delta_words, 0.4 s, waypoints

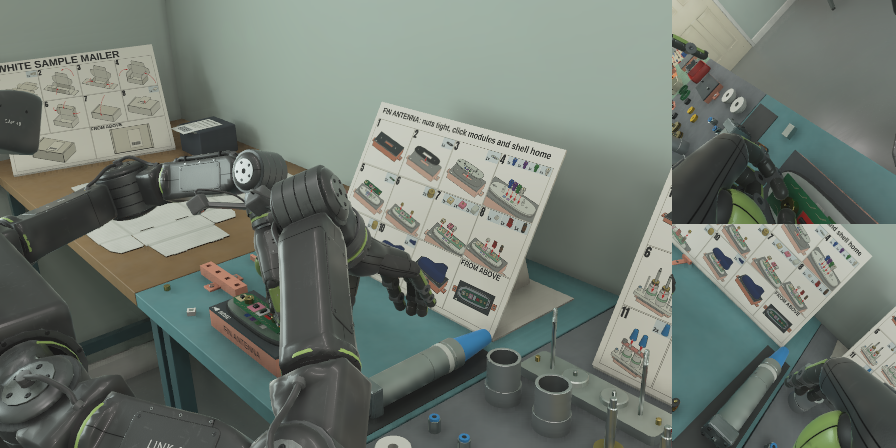R 16 489 824, 0 100 1, 69 -1 73, 96, tips 15 -12 123, 21 106 124, 4 106 125, -13 107 122, -28 104 102. L -120 586 1012, -1 100 1, -32 -1 95, 3, tips 17 -33 107, 19 -57 108, 6 -45 63, -11 -43 56, -22 -41 51. Base. Camera 641, -2 40 92, 100 6 0

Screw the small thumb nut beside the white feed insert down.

R right 0t500500500 L left 3 near 5 tipnear 1 cw 48 tipleft 1 close 2t500493497i501508495m500500500r500500500l501500501 B501500500
